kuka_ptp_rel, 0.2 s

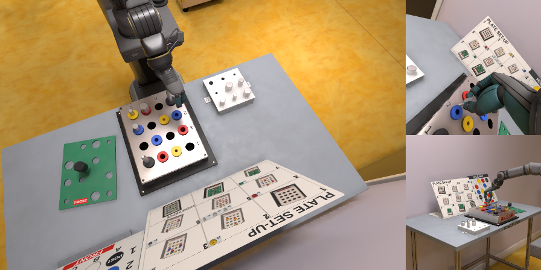R joints -1 21 2 86 0 37 0, 595 36 142, -1 0 -100, 100 5 -1, 8, tips 13 28 105, 18 48 105, 3 48 105. Torso joints 493. Base. Camera 925 -18 660, -35 13 -93, 39 92 -1

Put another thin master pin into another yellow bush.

PTP_REL {A1 2.17, A2 0.28, A3 -1.17, A4 1.45, A5 0.71, A6 -2.15, A7 -0.37}
GRIP(0.0)
